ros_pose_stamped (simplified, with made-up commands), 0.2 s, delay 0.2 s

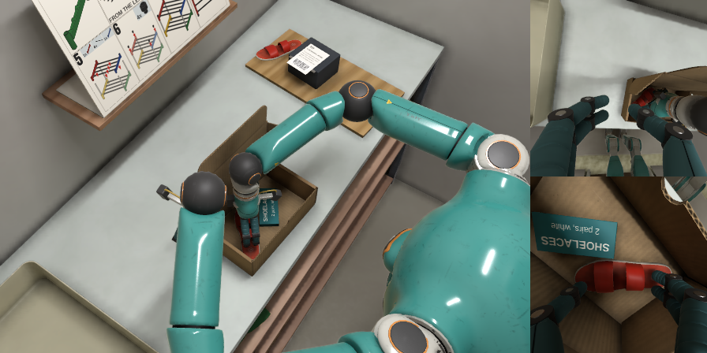R 522 49 43, 1 1 -100, -71 70 0, 89, tips 0 -53 145, 12 53 147, -12 54 146. L 520 218 282, 30 -14 -94, 6 -98 16, 26, tips 0 22 145, 12 -21 147, -12 -21 147. Base. Camera 121 565 1195, 32 -47 -82, -83 -56 0
right_pose: {position: {x: 0.5224, y: 0.0492, z: 0.0429}, orientation: {x: -0.386, y: 0.923, z: 0.004, w: 0.006}}
right_gripper: {position: 0.0893}
right_thumb: {thumb_x: 0.0000, thumb_y: -0.0529, thumb_z: 0.1451}
right_index: {index_x: 0.0115, index_y: 0.0533, index_z: 0.1465}
right_middle: {middle_x: -0.0115, middle_y: 0.0538, middle_z: 0.1465}
left_pose: {position: {x: 0.5202, y: 0.2177, z: 0.2822}, orientation: {x: 0.985, y: 0.042, z: 0.151, w: 0.077}}
left_gripper: {position: 0.0262}
left_thumb: {thumb_x: 0.0000, thumb_y: 0.0221, thumb_z: 0.1454}
left_index: {index_x: 0.0115, index_y: -0.0211, index_z: 0.1468}
left_middle: {middle_x: -0.0115, middle_y: -0.0213, middle_z: 0.1467}
base: {forward: 0.0000, left: 0.0000, turn_left: 0.000}

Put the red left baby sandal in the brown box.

right_pose: {position: {x: 0.5209, y: 0.0475, z: 0.1013}, orientation: {x: -0.385, y: 0.920, z: 0.033, w: 0.071}}
right_gripper: {position: 0.0877}
right_thumb: {thumb_x: 0.0000, thumb_y: -0.0532, thumb_z: 0.1449}
right_index: {index_x: 0.0115, index_y: 0.0521, index_z: 0.1469}
right_middle: {middle_x: -0.0115, middle_y: 0.0515, middle_z: 0.1462}
left_pose: {position: {x: 0.5202, y: 0.2174, z: 0.2821}, orientation: {x: 0.985, y: 0.042, z: 0.151, w: 0.077}}
left_gripper: {position: 0.0261}
left_thumb: {thumb_x: 0.0000, thumb_y: 0.0221, thumb_z: 0.1455}
left_index: {index_x: 0.0115, index_y: -0.0210, index_z: 0.1469}
left_middle: {middle_x: -0.0115, middle_y: -0.0214, middle_z: 0.1467}
base: {forward: 0.0000, left: 0.0001, turn_left: 0.000}
